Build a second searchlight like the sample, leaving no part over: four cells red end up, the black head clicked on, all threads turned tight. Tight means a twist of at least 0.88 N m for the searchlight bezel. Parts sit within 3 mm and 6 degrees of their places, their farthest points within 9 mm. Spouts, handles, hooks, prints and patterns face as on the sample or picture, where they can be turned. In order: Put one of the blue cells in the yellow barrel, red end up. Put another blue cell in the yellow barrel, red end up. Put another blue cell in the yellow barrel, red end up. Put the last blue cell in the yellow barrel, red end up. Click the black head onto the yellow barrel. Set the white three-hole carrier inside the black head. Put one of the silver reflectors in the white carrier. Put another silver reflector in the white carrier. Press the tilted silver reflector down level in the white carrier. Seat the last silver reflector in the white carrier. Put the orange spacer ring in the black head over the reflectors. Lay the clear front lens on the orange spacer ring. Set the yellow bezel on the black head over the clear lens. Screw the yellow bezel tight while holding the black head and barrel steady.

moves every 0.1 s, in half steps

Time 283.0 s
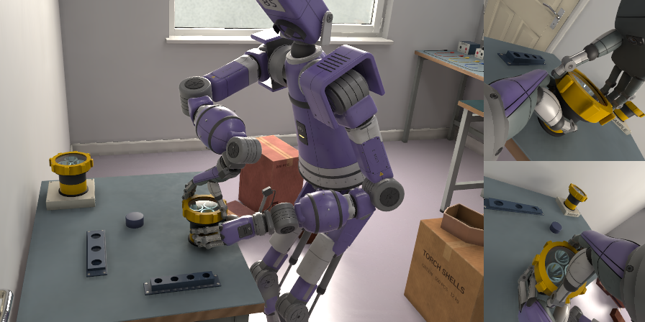C524 R486672568500600500417500555096t516482620i522613619m504612623r487615617e475609618 L487686568417528548550500587073t516495625i520408627m504408625r488408622e610658581

R500500500500492500500t501488492i500511492m500511492r500509494e500510506
R500500500500486500500t503487491i499509494r500508494e498510509
R500500500500468500500t497493495i499504497m500505496r500503498e492514518
R500502500500446500500t498499499i499499501e481516530
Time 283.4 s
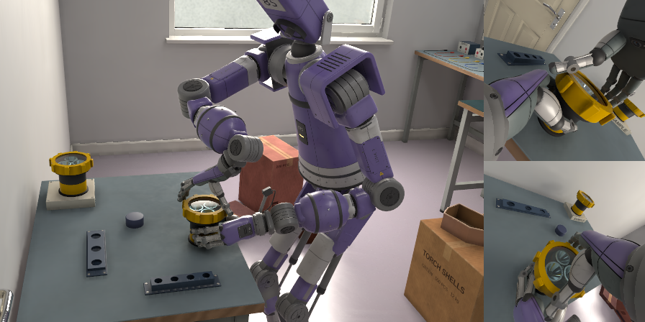C524 R486672568500600500408500539096t516469612i521623613m504622615r487623611e474611620 L487686568417528548550500587073t516495625i520408627m504408625r488408622e610658581

R500500500500420500500t497503501
R500500500500404500500t500502501i500499501
R500500500500398500500
R500502500500398500500e456450561
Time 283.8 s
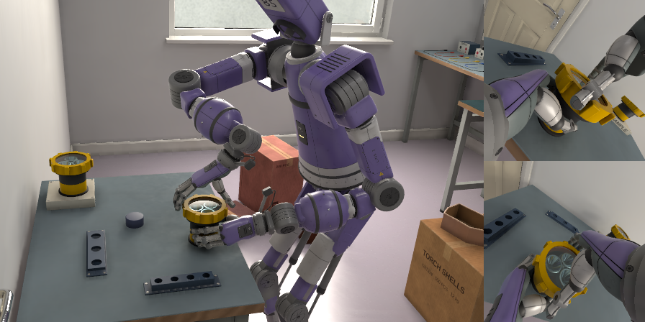C524 R486672568500600500404500471096t515472613i521622614m504622615r487623612e466607630 L487686568417528548550500587073t516495625i520408627m504408625r488408622e610658581

R500500500500396500500
R499498502499398498500t499500500e461448574
R499500502499396498500
R498500501499394498500e475446564
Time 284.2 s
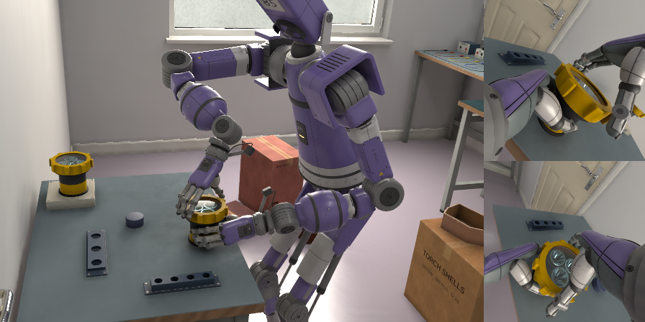C524 R487672568500600501450500414096t515472614i521622614m504622615r487622612e458596644 L487686568416528547549500587073t516495625i520408627m504408625r488408622e610658581

R500500500499396498500
R499500498499398498500e498418509
R499500498499410498500
R499498496499420498500
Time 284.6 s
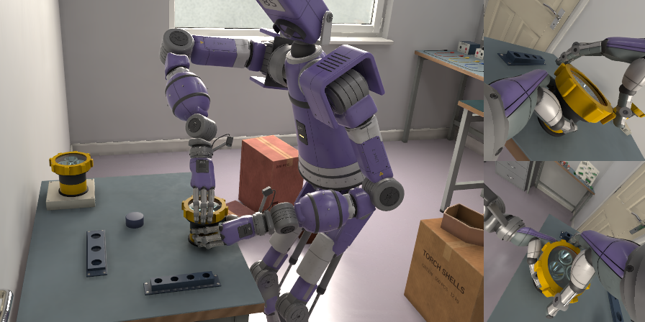C524 R487672568500600501518501402096t515472614i521622614m504622615r487622612e457580647 L487686568416528548549500587073t516495625i520408627m504408625r488408622e610658581

R497496495498434499500e564384397 Le502500499
R492494494498452499500e554426422 Le501500502
R496498501502466499500e527474462 Le501500504
R499502502502472499500
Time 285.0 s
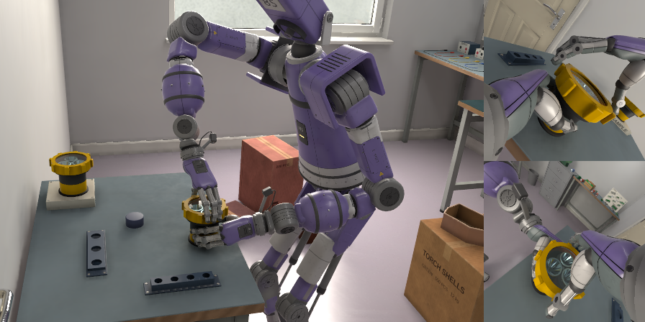C524 R486672568500600500550500413096t515472614i521622614m504622615r487622612e467565632 L487686568416528548549500587073t516495625i520408627m504408625r488408622e610658581

R498502501500472500500e505504488
R499500498500472500500e500510494 Lt500453489i500518501m501519498r500510500
R500500500500472500500
R500498500500468500500e502510491
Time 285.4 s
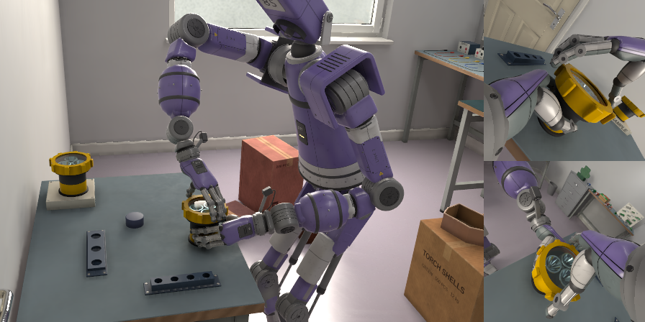C524 R486672568500600500567500426096t515472614i521622614m504622615r487622612e467566630 L487686568416528548549500587073t516495625i520408627m504408625r487408622e610658581

R504502499500442500500e496534486
R503500497500414500500e494554485
R500502500500398500500e494576479
R498500501500398500500e501584473
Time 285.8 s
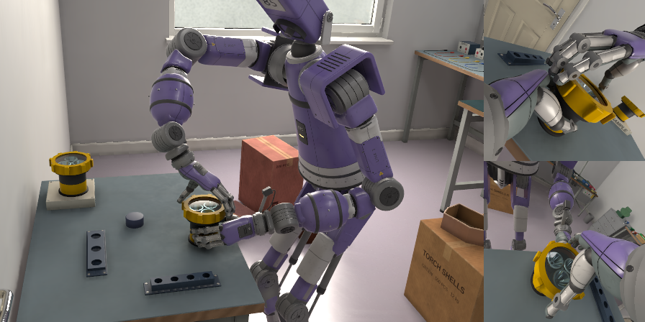C524 R487672568500600499598500479096t516472613i521622614m504622615r487622612e466576627 L487686568416528548549500587073t516495625i520408627m504408625r487408622e610658581

R498502501502396499500e514590465
R500502500501398502500e524584459
R502502499501396502500e536578454
R500500500500400500500t500503502i500496502m500497502r500497502e542564454
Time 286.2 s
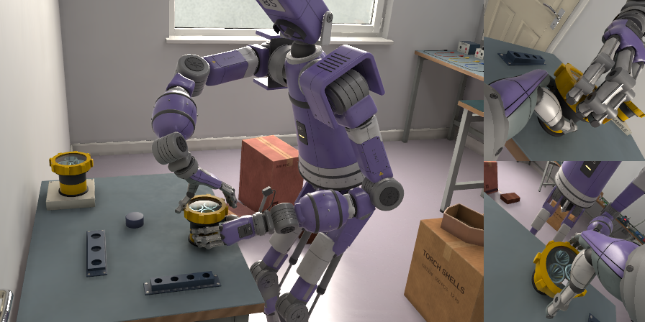C524 R486672568500600500586500551096t515472614i521622614m504622615r487622612e471593619 L487686568417528548549500587073t516495625i521408627m504408625r487408622e610658581

R502500499502412499500t500505504i500494504m500495504r500495504e541550460
R504500499500432500500t500501501r500495504e530534474
R504500499500460500500t499499499i500496503m500495503r500495504
Ri500496503m500494504r500494504
